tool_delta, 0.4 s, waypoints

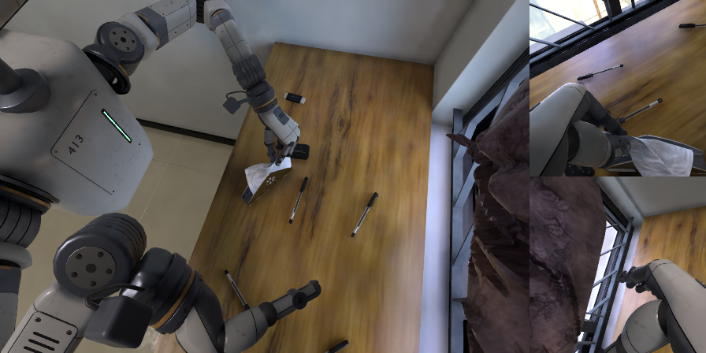R 25 340 -36, 92 37 10, -5 38 -92, 96, tips 15 -12 123, 21 106 124, 4 106 125, -13 107 122, -28 104 102. L -9 622 342, -17 93 -32, -89 0 46, 0, tips 15 -38 125, 17 -52 126, 6 -45 63, -10 -43 56, -22 -42 51. Camera 730, -6 90 43, 100 6 0

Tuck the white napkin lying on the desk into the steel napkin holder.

R500500500 L500500500500500500519t500517499i498479499m500501507r500503508l501503506
